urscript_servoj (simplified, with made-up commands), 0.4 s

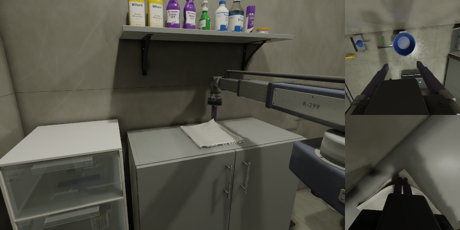R joints 96 176 176 0 -90 39, -33 -918 840, 0 0 -100, -71 71 0, 4. L joints 0 162 180 0 -90 0, 792 169 842, 0 0 -100, 0 -100 0, 80. Torso joints 590. Camera 561 53 1182, -30 -92 -27, -95 31 0
right: servoj([1.6816, 0.176, 0.176, 0.0002, -1.5682, 0.6763])
right: rq_move(243)
left: servoj([0.0000, 0.162, 0.180, -0.0009, -1.5714, -0.0001])
left: rq_move(0)
set_torso([0.590])

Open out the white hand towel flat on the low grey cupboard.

right: servoj([1.6982, 0.170, 0.170, 0.0526, -1.5212, 0.6585])
right: rq_move(255)
